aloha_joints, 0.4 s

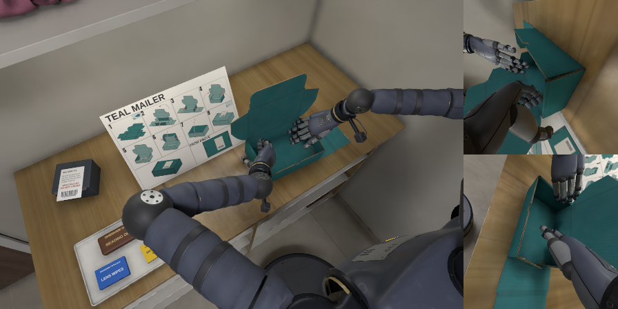R joints 77 51 -93 105 76 -54 -19, 517 -182 74, 10 -28 -95, 32 92 -23, 24, tips 56 104 74, 27 142 99, 6 143 112, -18 145 98, -40 123 85. L joints 88 35 -124 117 -2 -48 31, 541 70 82, 80 18 -57, -14 98 12, 52, tips 15 -13 125, 21 -80 125, 4 -81 125, -12 -81 121, -28 -83 109. Torso joints 759. Base. Camera 146 311 870, 47 -19 -86, -39 -92 -1
[1.544, 0.609, -2.172, 2.044, -0.036, -0.831, 0.537, 0.55, 0.015, -0.013, 0.125, 0.021, -0.080, 0.125, 0.004, -0.081, 0.125, -0.012, -0.081, 0.121, -0.028, -0.083, 0.109, 1.345, 0.885, -1.624, 1.831, 1.324, -0.947, -0.335, 0.25, 0.056, 0.104, 0.074, 0.027, 0.142, 0.099, 0.006, 0.143, 0.112, -0.018, 0.145, 0.098, -0.040, 0.123, 0.085, 0.759, 0.000, 0.000, 0.000]

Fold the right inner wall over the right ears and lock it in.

[1.672, 0.585, -2.143, 2.046, 0.315, -0.739, 0.526, 0.55, 0.015, -0.013, 0.125, 0.021, -0.080, 0.125, 0.004, -0.081, 0.125, -0.012, -0.081, 0.121, -0.028, -0.083, 0.109, 1.291, 0.985, -1.481, 1.690, 1.777, -0.894, -0.767, 0.30, 0.056, 0.103, 0.074, 0.027, 0.146, 0.095, 0.004, 0.153, 0.102, -0.018, 0.145, 0.098, -0.040, 0.123, 0.085, 0.759, 0.000, 0.000, 0.000]
